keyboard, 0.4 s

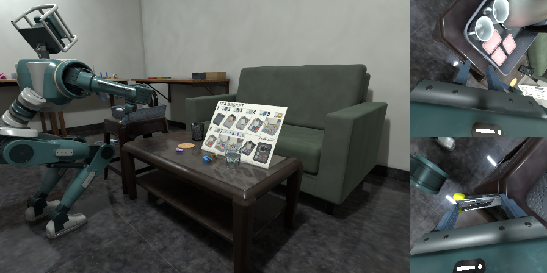R -509 282 1441, -37 92 11, -18 -18 97, 92. L -706 161 1638, 46 87 17, 88 -44 -16, 36. Base. Camera 817, 0 26 96, 100 1 0

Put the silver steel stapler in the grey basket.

R> a67 r70 w60 i9 e26 j16 x2 L> d39 r12 s54 i1 e27 l15
